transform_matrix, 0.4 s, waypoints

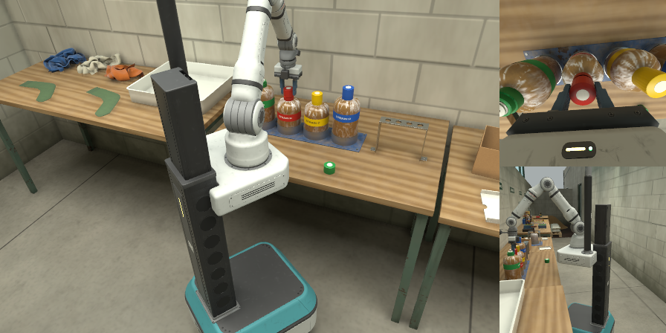R 451 326 198, 1 1 -100, 56 -83 0, 44. Base. Camera -425 -978 966, 36 72 -60, 87 -49 -8
matrix: 0.831 0.556 0.014 0.451 0.556 -0.831 0.007 0.326 0.015 0.002 -1.000 0.198; gripper: 0.044
base: 0.000 0.000 0.000

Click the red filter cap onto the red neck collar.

matrix: 0.831 0.557 0.013 0.451 0.557 -0.831 0.009 0.326 0.016 0.000 -1.000 0.180; gripper: 0.034
